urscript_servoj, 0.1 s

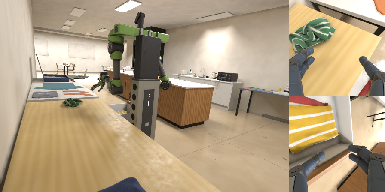R joints -27 -35 125 3 -85 31, 322 -138 840, 68 1 -73, 73 -12 68, 54, tips 0 -36 145, 12 35 147, -12 35 147. L joints -2 -13 126 11 -72 102, 495 249 952, 46 45 -77, 45 -86 -24, 105, tips 0 61 146, 12 -60 147, -12 -60 147. Torso joints 675. Base. Camera -1279 907 1309, 77 -60 -21, -60 -80 7
servoj([-0.4709, -0.6134, 2.1846, 0.0499, -1.4814, 0.5470]) # right
rq_move(146) # right
set_thumb([0.000, -0.036, 0.145]) # right
set_index([0.012, 0.035, 0.147]) # right
set_middle([-0.012, 0.035, 0.147]) # right
servoj([-0.0419, -0.2339, 2.2000, 0.1924, -1.2524, 1.7850]) # left
rq_move(43) # left
set_thumb([0.000, 0.061, 0.146]) # left
set_index([0.012, -0.060, 0.147]) # left
set_middle([-0.012, -0.060, 0.147]) # left
set_torso([0.675])
set_base([0.000, 0.000, 0.0000])

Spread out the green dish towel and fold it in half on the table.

servoj([-0.4861, -0.6150, 2.1997, 0.0233, -1.4720, 0.5672]) # right
rq_move(145) # right
set_thumb([0.000, -0.036, 0.146]) # right
set_middle([-0.012, 0.036, 0.147]) # right
servoj([0.0309, -0.2528, 2.2028, 0.2094, -1.2246, 1.7217]) # left
rq_move(40) # left
set_thumb([0.000, 0.062, 0.146]) # left
set_index([0.012, -0.061, 0.147]) # left
set_middle([-0.012, -0.061, 0.147]) # left
